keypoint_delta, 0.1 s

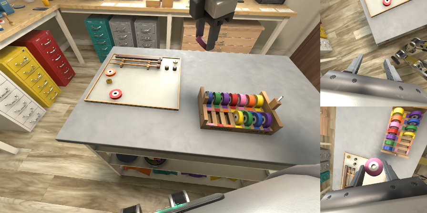R 128 181 386, 16 96 22, 35 15 -93, 51. L -389 211 132, 7 94 34, 76 17 -63, 61. Base. Head -14 52. Camera 428, 0 79 62, 100 0 0

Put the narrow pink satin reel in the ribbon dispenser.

R553513462456508477435506482 L500500500500500500500500500 B500500500
